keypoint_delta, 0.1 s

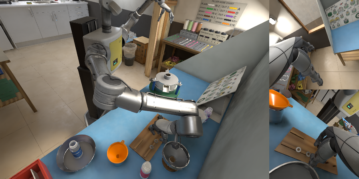R 162 619 346, 0 100 0, -69 0 72, 17, tips 16 27 122, 17 74 124, 7 47 80, -11 43 71. L 309 267 1359, 0 100 0, -95 0 30, 104, tips 9 10 133, 25 -112 135, 7 -113 135, -11 -113 131. Base. Camera 1464, 4 65 76, 100 -7 0

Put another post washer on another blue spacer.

R500505501497499503503499497t500500500m500500500r500500500 L500500500500500500500500500 B500500500
